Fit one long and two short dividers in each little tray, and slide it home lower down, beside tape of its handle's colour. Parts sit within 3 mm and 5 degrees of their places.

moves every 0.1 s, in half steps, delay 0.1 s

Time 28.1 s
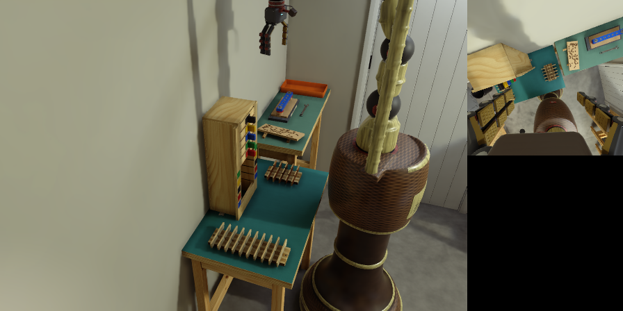C534 R538645660500600501561500579132e628572607

R504498501
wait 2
R503496503 B499501500
R503496506 B498502500
R503496506 B497502500
R504496507 B497503500
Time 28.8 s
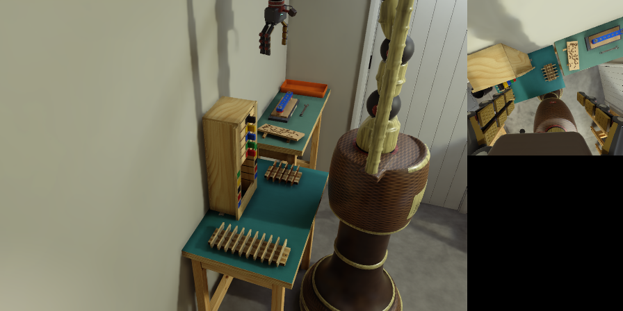C534 R537645660500600501561500579132e628572606

R505498510 B497503500
R502498510 B497504500
R502498513 B496504500
R500496514 B495505500
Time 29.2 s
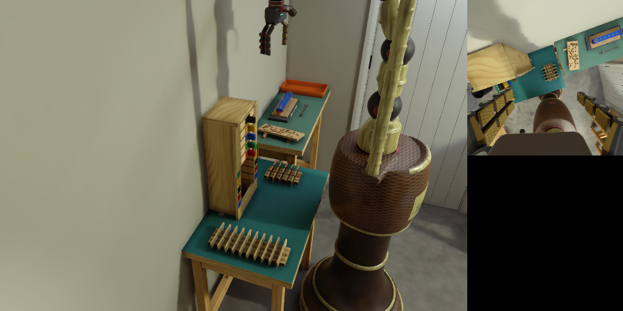C534 R537645660500600500561500579132e627573605

R503496514 B495505500
R505496515 B494505500
R502498518 B494506500
R502498518 B493507500
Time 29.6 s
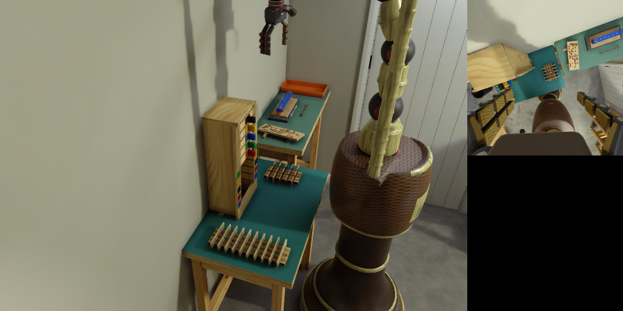C534 R538645660500600500561500579132e626573604

R501496520 B493507500
R501496520 B492507500
R501498523 B492508500
R502498524 B492508500
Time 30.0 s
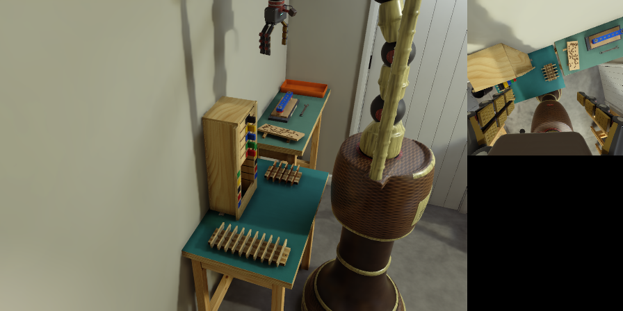C534 R537645660500600500561500579132e624573601

R501496525 B491509500
R501496525 B491509500
R501498525 B491509500
R499498527 B490509500
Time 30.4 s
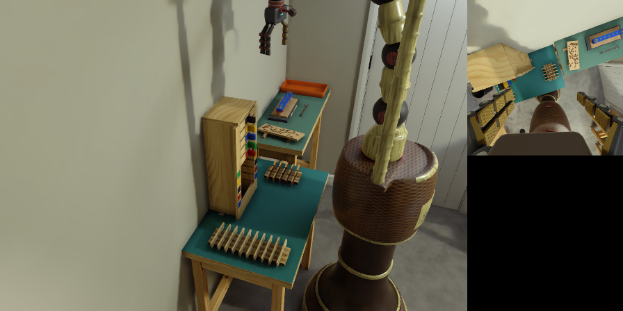C534 R537645660500600500561500579132e622574599

R499498530 B490510500
R501496528 B490511500
R501496528 B489511500
R499498530 B489511500
